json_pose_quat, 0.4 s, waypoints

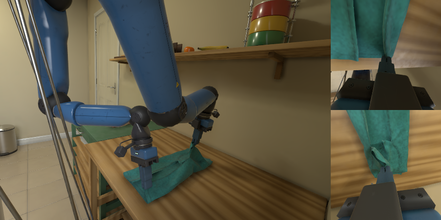R 570 -46 121, 0 15 -99, -4 99 15, 2. L 275 -85 49, 0 -28 -96, 0 -96 28, 2. Base. Camera 6 -446 397, 65 73 -21, 75 -65 8
{"right": {"position": [0.570, -0.046, 0.121], "rotation": [0.002, -0.019, 0.997, 0.075], "gripper": 0.002}, "left": {"position": [0.275, -0.085, 0.049], "rotation": [0.140, 0.990, 0.000, 0.002], "gripper": 0.002}, "base": [0.000, 0.000, 0.000]}

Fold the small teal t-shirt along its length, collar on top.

{"right": {"position": [0.571, -0.021, 0.101], "rotation": [0.001, -0.040, 0.997, 0.061], "gripper": 0.001}, "left": {"position": [0.274, -0.079, 0.045], "rotation": [0.175, 0.985, 0.003, 0.000], "gripper": 0.000}}
